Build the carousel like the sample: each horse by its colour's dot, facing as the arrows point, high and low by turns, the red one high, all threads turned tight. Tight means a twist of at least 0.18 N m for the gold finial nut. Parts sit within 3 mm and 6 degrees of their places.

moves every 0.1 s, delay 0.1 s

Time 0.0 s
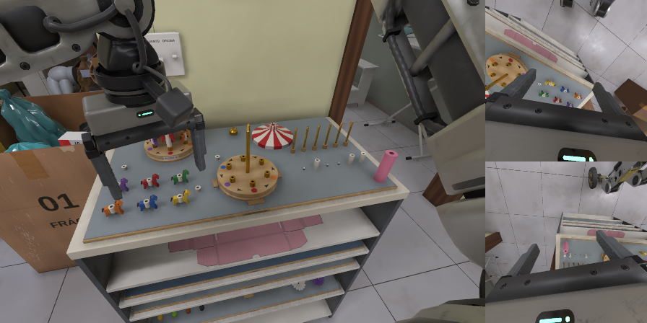C538 R607528326500600500414500449110e537490320 L473558315500600500414500449110e420518268 E470538

hold
B500500497
B499500489
B498500478
L501500500 B497500467
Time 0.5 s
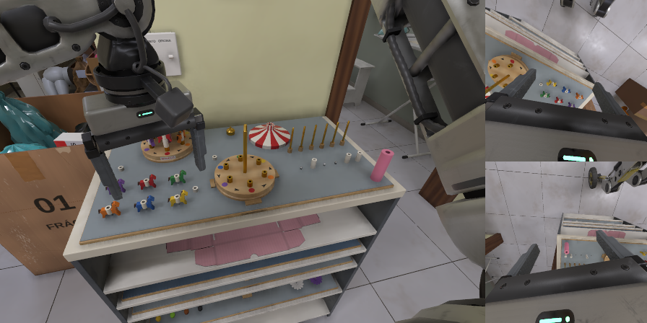C538 R607528326500600500414500449110e537490320 L473558315500600500414500449110e420518268 E470538

R502500499 B497500457
L501500500 B496500447
B496500439
B495501432
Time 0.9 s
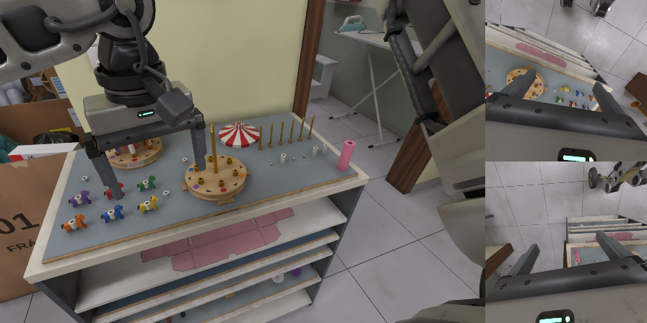C538 R607528325500600500414500449110e537490320 L473558315500600500414500449110e420518268 E470538

R500500499 L501500500 B495501427
R500500499 B494500423
B494500421
B494500419
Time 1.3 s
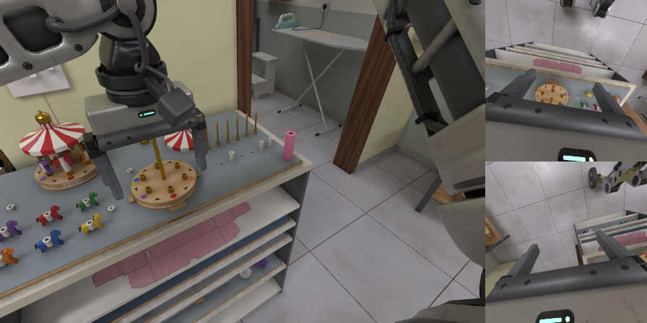C538 R607528325500600500414500449110e534489321 L473558315500600500414500449110e419518266 E470538

B494501420
B494501422
B495501427
B495500432
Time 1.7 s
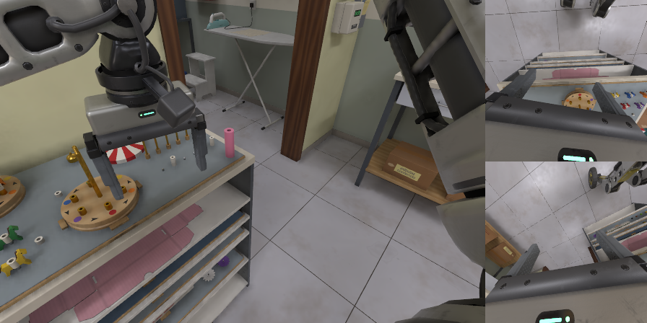C538 R607528325500600500414500449110e534489321 L473558315500600500414500449110e419518266 E470538

B496500438
B496500446
B497500456
L499500500 B497500466
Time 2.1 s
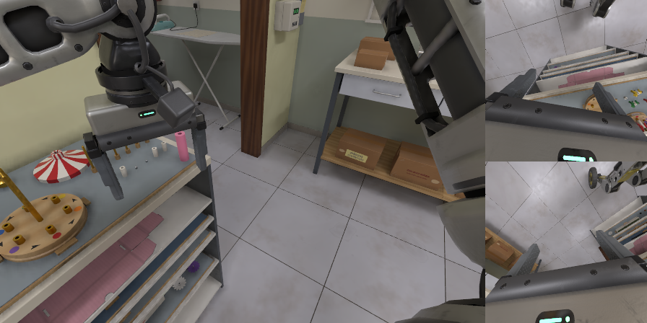C538 R607528325500600500414500449110e537489320 L473558315500600500414500449110e420518268 E470538

R499500501 L499500500 B498500476
B499500487
R498500501 L498500500 B504500494
B515500492
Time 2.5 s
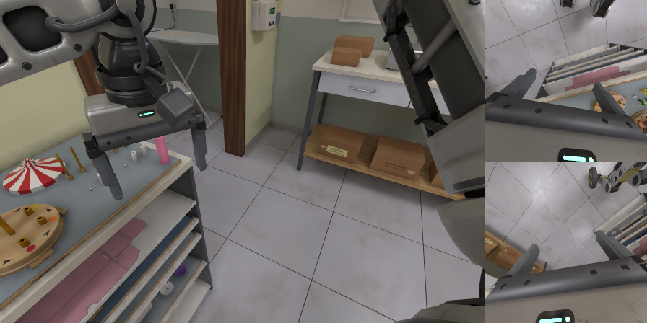C538 R607528326500600500414500449110e537490320 L473558315500600500414500449110e420518268 E470538

B530500485
B545499477
R500501502 L500501502 B554498472
B557498469
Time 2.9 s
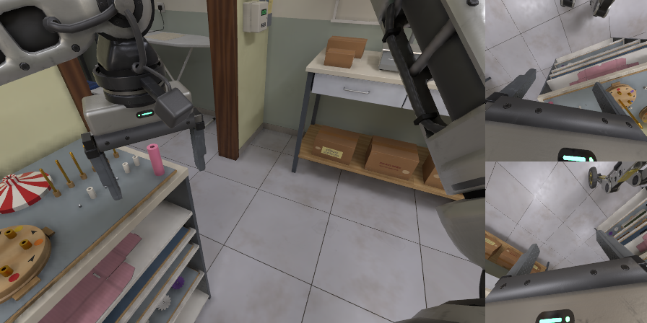C538 R607528325500600500414500449110e537490320 L473558315500600500414500449110e420518268 E470538

R501500500 B555499470
B547499475
B534499482
R500500499 B519500490
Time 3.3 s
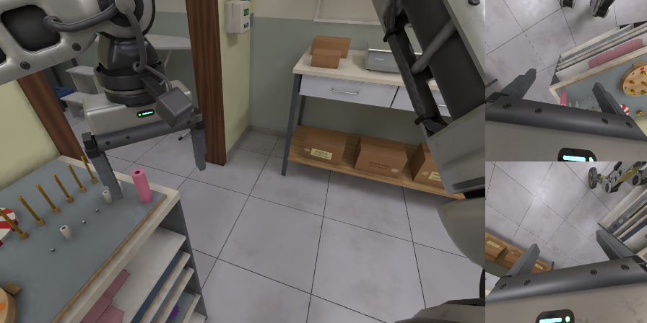C538 R607528325500600500414500449110e538490318 L473558315500600500414500449110e421518265 E470538

L501499498 B505500499
R500499498 B500500511
B500500525
B503500538
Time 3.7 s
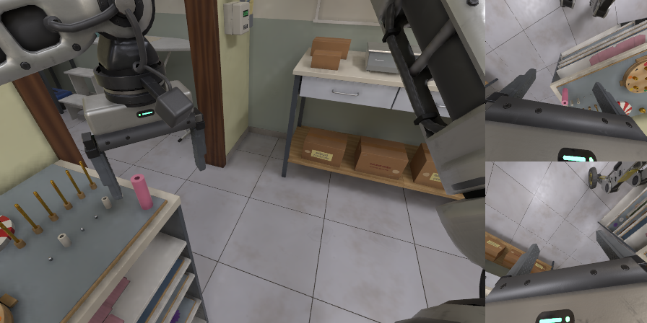C538 R607528326500600500414500449110e537490320 L473558315500600500414500449110e420518269 E470538

R498500502 L498501501 B505500549
B506500558
L499500499 B506500566
R499500500 B507501572
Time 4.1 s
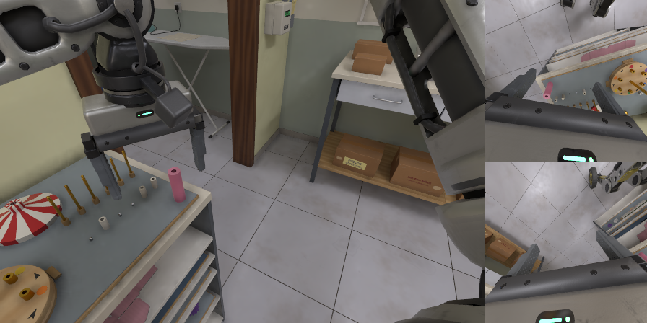C538 R607528326500600500414500449110e539490319 L472558315500600500414500449110e421518270 E470538

B507501576
B507501577
R500499500 B507500577
B507500574
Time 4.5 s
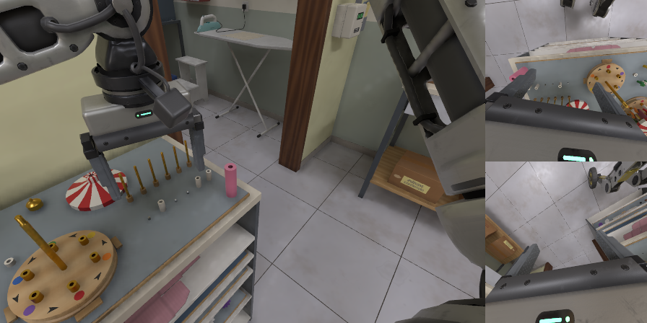C538 R607528326500600500414500449110e540490319 L472558315500600500414500449110e421518270 E470538

B506500568
B505500561
B505500552
B504500541
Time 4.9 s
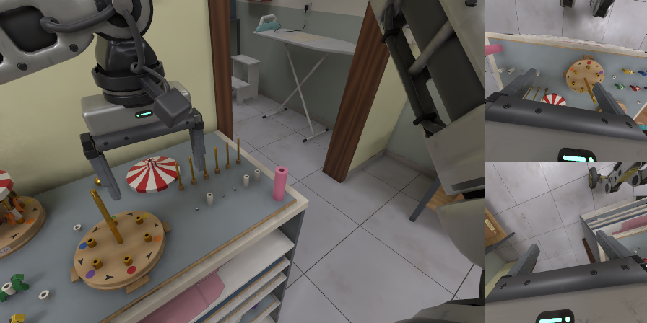C538 R607528326500600500414500449110e537490320 L472558315500600500414500449110e420518268 E470538

R501501500 B503501529
L501500500 B501500516
R502500498 L502500500
hold
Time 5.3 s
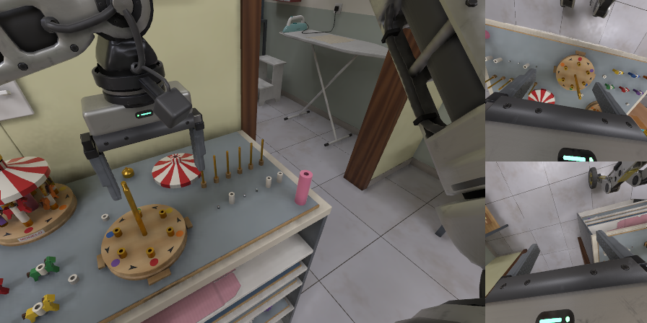C538 R607528326500600500414500449110e537490320 L473558315500600500414500449110e420518268 E470538

hold
hold
hold
hold
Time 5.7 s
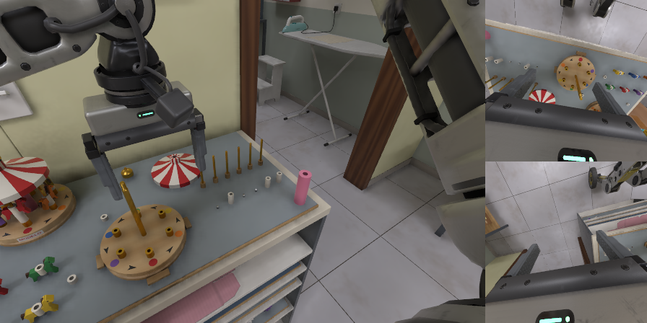C538 R607528326500600500414500449110e537490320 L473558315500600500414500449110e420518268 E470538

E501500
E517506
E545516
E576527
E595533
E593533
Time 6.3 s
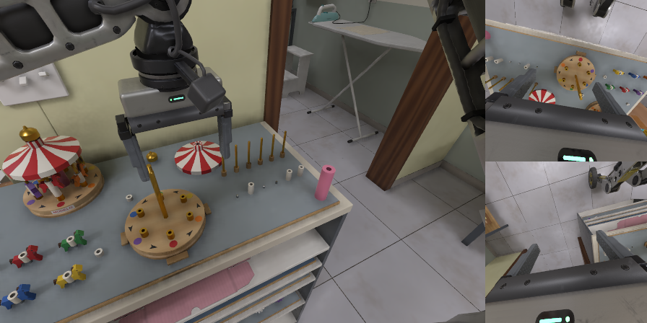C541 R620527310500600500408500462110e550489315 L486557319500600500408500462110e427517280 E478541

E570524
hold
hold
hold
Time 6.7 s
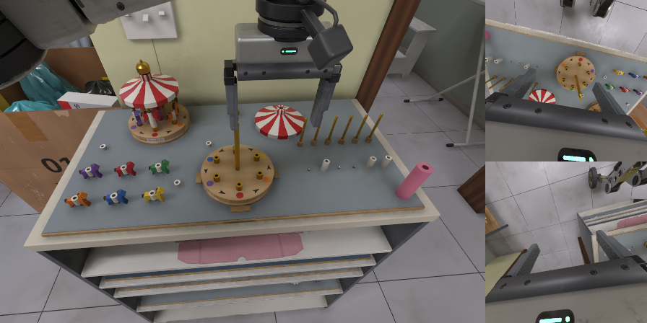C548 R640525269500600500400500494110e575486296 L516554321500600500400500494110e447515304 E497548

hold
hold
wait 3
R500500498500502500500
R501501496499504499500
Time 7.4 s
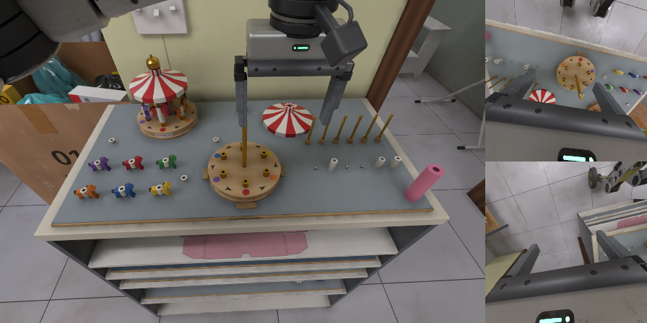C548 R640524266500600500400500496110e576486295 L517554321500600500400500496110e449515305 E498548

R501501493499507499500
R502501490498509499500e506508503
R502501487498512498500e509512505
R502501485497514497500e509513505
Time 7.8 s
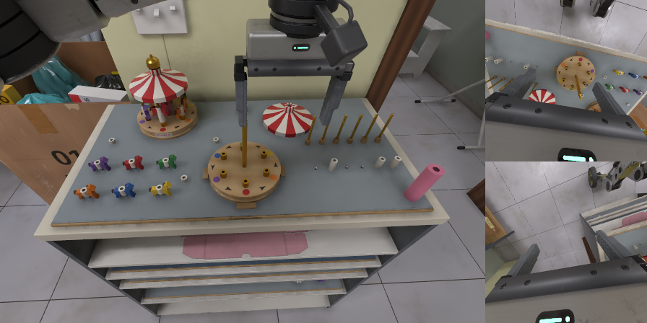C548 R641525262502600497401502510110e579489296 L517554321500600500400500496110e449515305 E498548

R501500482497517496500e510514505
R501498480497519495500e511516505
R501497477496522494500e513518505
R501495476495524492500e514520504
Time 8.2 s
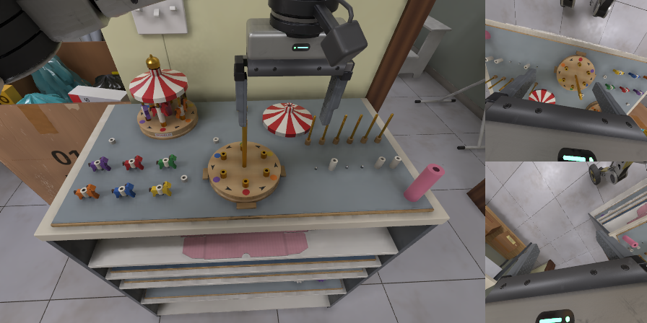C548 R642524255507599492406509533110e582494298 L517554321500600500400500496110e449515305 E498548

R500493475495525490500e515523504
R498490474495526488500e517525503
R497487473495528486500e518525501
R496483474494529483500e518528500
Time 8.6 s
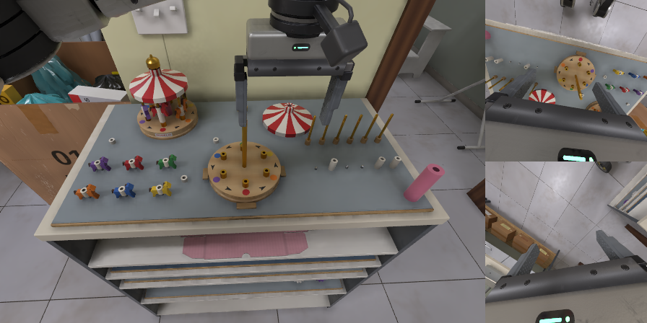C548 R641520242519596479432529568110e590506300 L517554321500600500400500496110e449515305 E498548

R494479476494529480500e519530498
R491475478494529477500e521531495
R489471481493528474500e522532492
R488468486492527471500e521533490
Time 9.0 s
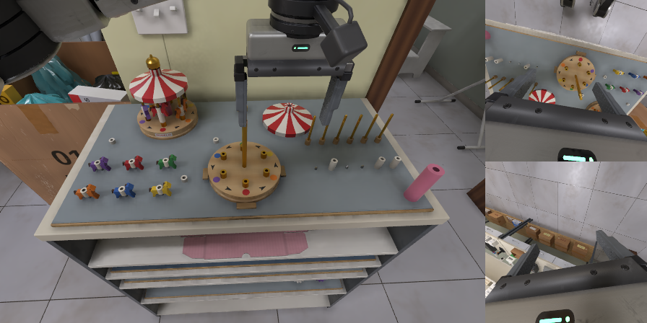C548 R638509233537583459480551584110e599519298 L517554321500600500400500496110e449515305 E498548

R485465492492524467500e521532487
R482462498492521464500e521530484
R480461505491518461500e522528479
R478461513490514459500e522529477
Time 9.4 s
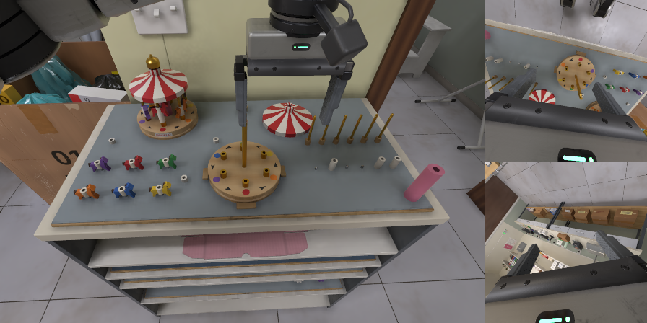C548 R632496231554557438529556577110e606530294 L517554321500600500400500496110e449515305 E498548

R476463522489509458500e522527474
R474467531488503457500e521523471
R473472540486497457500e521520468
R473478548483492458500e520516466
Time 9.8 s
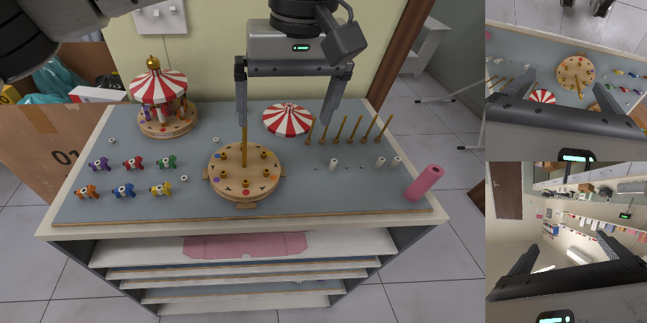C548 R621481242568505427567536565110e615541283 L517554321500600500400500496110e449515305 E498548

R475482556476491466500e520508465
R481481562466500479500e519498467
R489482565458513491500e518487469
R498488567455524496500e517481468
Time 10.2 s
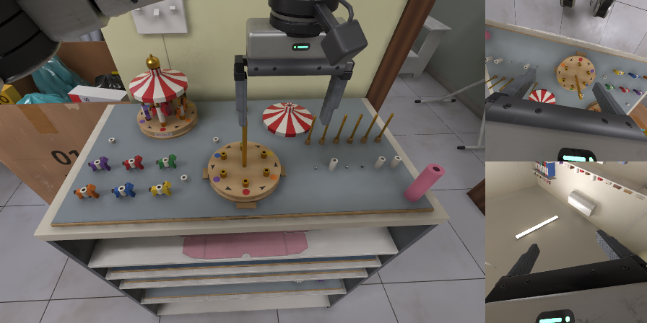C548 R611472267563449442577531556110e624544269 L517554321500600500400500496110e449515305 E498548

R506499566456530497500e517478465
R503507551466533493500e511481473
R484508520489527487500e504491491
R463507495509517481500e498499508
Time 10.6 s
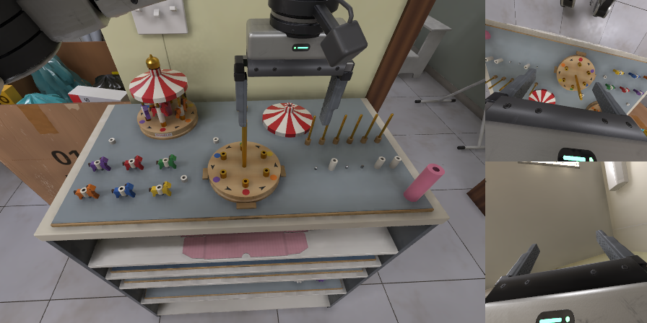C548 R609473290530416455593535496110e630536256 L517554321500600500400500496110e449515305 E498548

R451509484518511479500e495503516
R449514484520509479500e494502518
R449519485520509478500e494501517
R449524488521509478500e494499517
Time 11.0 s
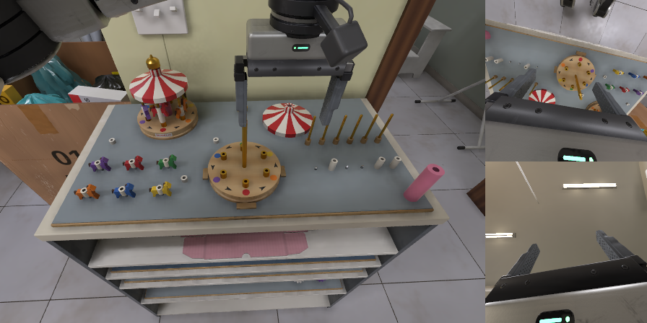C548 R588479284497427432599507488110e628537263 L517554321500600500400500496110e449515305 E498548

R450529492521509477500e492499519
R451533495522508477500e492496519
R454537499522508477500e492495518
R458540503522508478500e492494517
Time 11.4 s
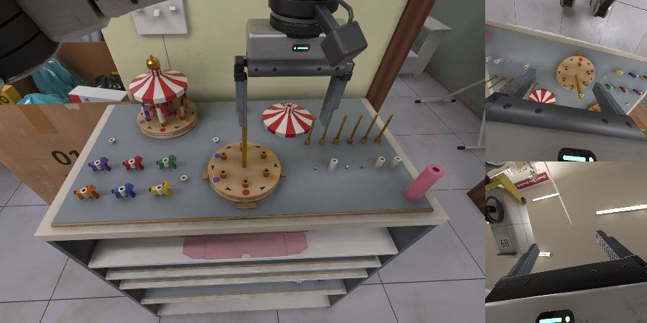C548 R569491281471453417596483476110e625536269 L517554321500600500400500496110e449515305 E498548

R462542507522508478500e492492516
R466544510522508477500e492491515
R471545514522507477500e492489514
R476545518522507478500e491487515
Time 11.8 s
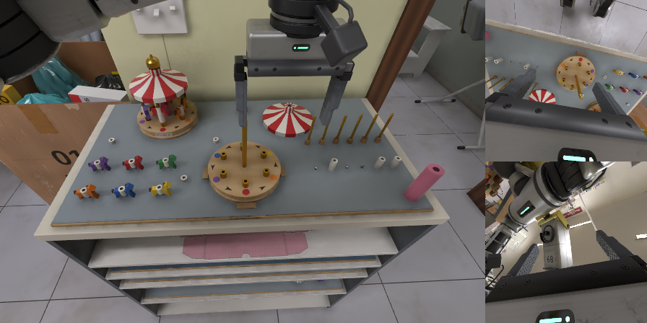C548 R554509285453493412583464458110e621533276 L517554321500600500400500496110e449515305 E498548

R481544521522507478500e491487513
R486543525522506478500e491488512
R492540528521506479500e490487513
R497537530521506479500e491488511
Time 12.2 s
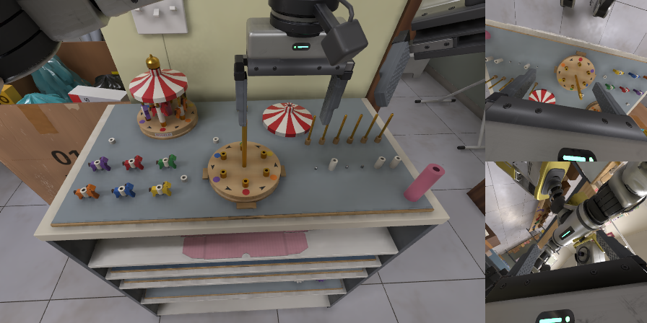C548 R546528294450536421566457438110e617528282 L517554321500600500400500496110e449515305 E498548

R501533532520506479500e491487510
R505529533520505479500e491485509
R508525534519505480500e491485508
R511520535519504481500e492485506
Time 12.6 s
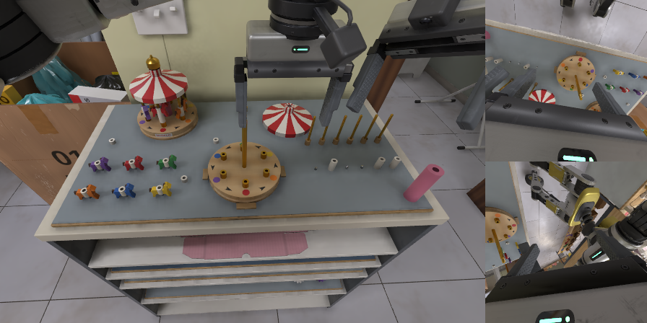C548 R547541308461571441548461421110e613523286 L517555321500600500400500496110e449515305 E498548

R514515534518504482500
R516511533517504482500
R516508532516504483500
R517503531516504484500
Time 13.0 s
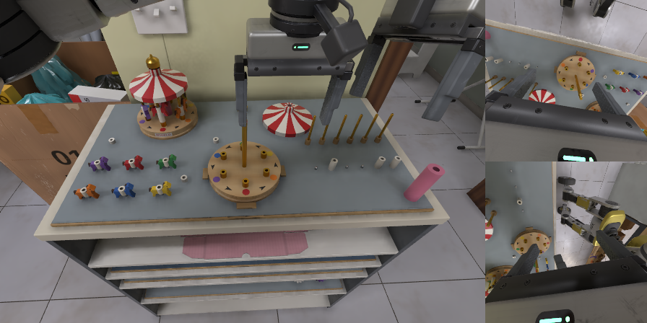C548 R553547322480591464534472410110e610517289 L517554321500600500400500496110e449515305 E498548

R517500529515503485500e494486502
R517497527514503486500e494486502
R517495525512503487500e494488502
R516494522511503488500
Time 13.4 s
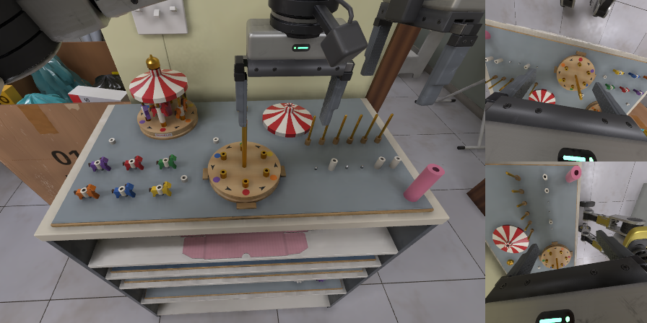C548 R561547336501599487523487404110e606511291 L517554321500600500400500496110e449515305 E498548

R514494519510502489500
R511494517509501489500
R509495515507500491500
R507496512506499492500
